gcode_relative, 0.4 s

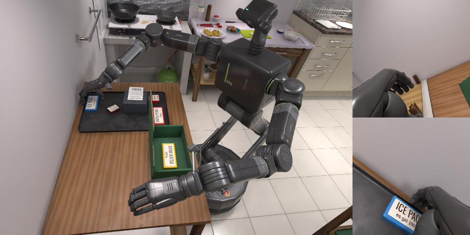R 639 -468 31, 9 -7 -99, 84 -52 12, 73, tips 15 3 124, 21 90 125, 4 91 126, -12 91 122, -27 92 108. L 760 209 176, 35 -32 -88, -84 32 -44, 55, tips 15 -12 124, 21 -82 125, 4 -82 125, -12 -83 122, -27 -84 109. Base. Camera 934 473 801, -52 -53 -68, -77 63 10

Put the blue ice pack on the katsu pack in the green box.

T1 G91 G1 X-17.1 Y10.8 Z0.7 A2.5 B3.5 C0.0 S73.0
T1 M100 (middle) 0.0 0.5 -1.0
